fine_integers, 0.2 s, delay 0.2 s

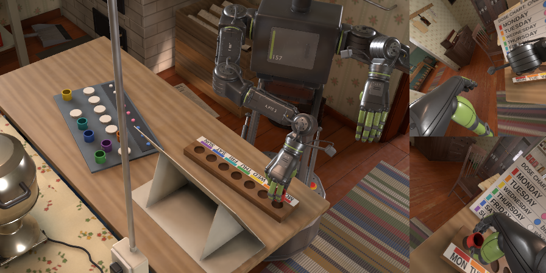R 579 60 77, 0 -1 -100, 92 -39 0, 29, tips 15 25 124, 24 68 125, 6 69 125, -11 43 56, -22 42 51. L 436 246 285, 0 0 -100, -100 0 0, 96, tips 15 12 123, 21 -106 124, 4 -106 125, -13 -107 122, -28 -104 102. Base. Camera 1689 77 1262, -72 -17 -67, -26 96 4
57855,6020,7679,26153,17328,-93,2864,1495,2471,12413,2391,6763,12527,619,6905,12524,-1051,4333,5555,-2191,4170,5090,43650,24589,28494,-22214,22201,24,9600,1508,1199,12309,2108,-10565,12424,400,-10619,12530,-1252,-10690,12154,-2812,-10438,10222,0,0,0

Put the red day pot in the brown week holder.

58067,6092,6754,26153,17326,-96,1347,1595,3676,12120,2301,6179,12400,611,6303,12325,-1076,4370,5525,-2115,4085,5166,43656,24581,28493,-22219,22206,20,9600,1508,1198,12309,2108,-10565,12424,400,-10619,12530,-1252,-10689,12154,-2812,-10438,10221,-1,0,-1
